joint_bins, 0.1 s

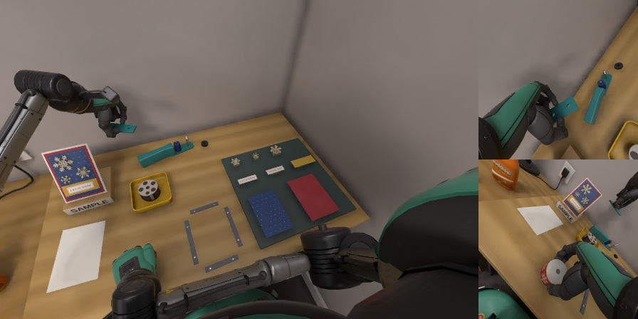R joints 25 10 -80 114 -11 -92 64, 267 126 31, 0 1 -100, 96 29 1, 47, tips 15 15 124, 24 77 125, 6 77 125, -10 40 63, -21 40 57. L joints 57 19 -37 71 39 -71 4, 652 113 150, -1 0 -100, -91 40 1, 15, tips 17 -26 107, 18 -66 108, 6 -44 64, -10 -42 58, -22 -41 52. Torso joints 286. Base. Camera 110 -30 557, 59 -26 -76, -37 -93 3

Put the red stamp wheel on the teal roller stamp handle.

129 127 129 130 129 125 127 84 128 128 128 128 128 128 128 128 128 128 128 128 128 128 128 128 128 128 128 128 128 128 0 128 128 128 128 128 128 128 128 128 128 128 128 128 128 128 128 128 128 128
